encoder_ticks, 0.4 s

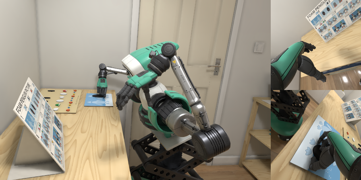R joints 116 123 -87 103 126 -102 -95, 281 -519 5, -1 0 -100, 16 99 0, 33, tips 16 14 108, 16 79 108, 7 44 74, -10 41 66, -22 39 59. L joints 158 90 -66 125 110 -115 40, 338 331 273, 1 0 -100, -100 1 -1, 96, tips 15 12 123, 21 -106 124, 4 -106 125, -13 -107 122, -28 -104 102. Torso joints 67. Base. Camera 594 1049 561, -32 -90 -29, -95 31 7
3373,3449,1058,3214,3486,886,966,33,16,14,108,16,79,108,7,44,74,-10,41,66,-22,39,59,3848,3070,1299,3475,3299,738,2502,96,15,12,123,21,-106,124,4,-106,125,-13,-107,122,-28,-104,102,67,0,0,2048

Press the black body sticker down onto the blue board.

3366,3403,1089,3151,3487,858,964,31,16,15,108,15,80,108,7,44,74,-10,41,66,-21,39,59,3848,3069,1299,3475,3298,738,2502,96,15,12,123,21,-106,124,4,-106,125,-13,-107,122,-28,-104,102,67,0,0,2048
